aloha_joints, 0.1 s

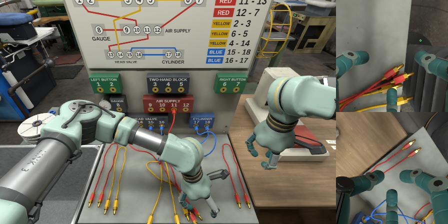R joints 86 57 -80 127 133 -129 5, 405 -291 1100, 5 -13 -99, -34 93 -14, 27, tips 0 -21 147, 19 10 147, -19 11 147. L joints 81 5 -108 106 99 -65 156, 332 -117 941, -16 -29 -94, -78 -54 30, 74, tips 0 45 147, 39 -23 146, -39 -23 147. Torso joints 485. Base. Head 0 40. Camera 111 -2 1530, 76 0 -65, 0 -100 0
[1.422, 0.083, -1.888, 1.844, 1.736, -1.136, 2.715, 0.52, 0.000, 0.045, 0.147, 0.039, -0.023, 0.146, -0.039, -0.023, 0.147, 1.506, 0.998, -1.392, 2.215, 2.323, -2.248, 0.085, 0.19, 0.000, -0.021, 0.147, 0.019, 0.010, 0.147, -0.019, 0.011, 0.147, 0.485, 0.000, 0.000, 0.000, 0.002, 0.703]

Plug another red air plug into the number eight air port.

[1.370, 0.078, -1.899, 1.852, 1.608, -1.097, 2.757, 0.53, 0.000, 0.045, 0.147, 0.039, -0.023, 0.146, -0.039, -0.023, 0.147, 1.506, 0.996, -1.393, 2.213, 2.323, -2.248, 0.085, 0.19, 0.000, -0.022, 0.146, 0.019, 0.010, 0.146, -0.019, 0.011, 0.147, 0.485, 0.000, 0.000, 0.000, 0.002, 0.703]
